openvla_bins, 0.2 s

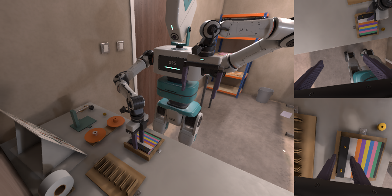R -46 249 747, 0 88 47, 56 -39 73, 45. L 235 -29 633, 0 88 47, -81 -28 52, 128. Base. Camera 623, 0 -88 -47

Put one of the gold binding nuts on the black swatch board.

123 112 127 128 126 127 89 128 128 128 128 128 128 255 128 128 128
